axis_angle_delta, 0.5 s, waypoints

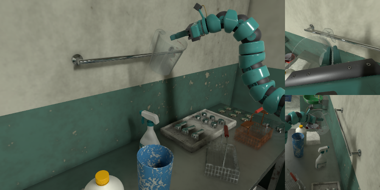R 790 -294 689, 91 26 -33, 33 -92 19, 7. Camera 322 465 728, 61 -71 -35, -76 -65 1

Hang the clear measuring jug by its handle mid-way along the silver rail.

position: 8.5 -1.9 -1.2; rotation: -0.09 -0.98 -0.17 1.1; gripper: 0.5
